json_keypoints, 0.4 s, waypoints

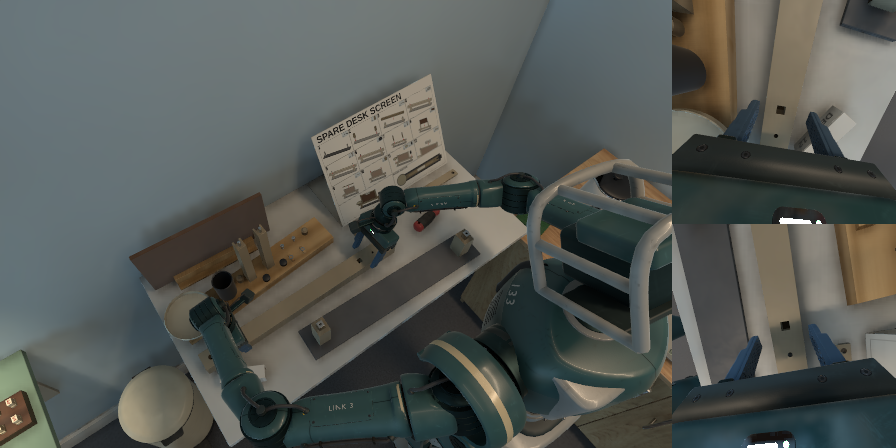R 485 72 63, -2 34 -94, 100 7 0, 66. L 474 469 64, 0 -17 -99, -100 1 -1, 66. Base. Camera 38 472 1220, 42 -29 -86, -56 -83 0
{"right": {"points": [487.0, 31.3, 175.6, 441.5, 69.3, 62.7, 527.5, 75.6, 63.1]}, "left": {"points": [473.8, 489.2, 182.0, 431.2, 469.2, 63.5, 517.4, 468.0, 64.0]}, "base": [0.0, 0.0, 0.000]}

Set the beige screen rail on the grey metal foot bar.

{"right": {"points": [488.5, 49.3, 136.8, 444.6, 90.2, 24.3, 530.8, 91.5, 24.2]}, "left": {"points": [478.2, 488.2, 141.8, 436.0, 466.3, 23.4, 522.3, 468.7, 23.7]}, "base": [0.1, 0.0, 0.000]}
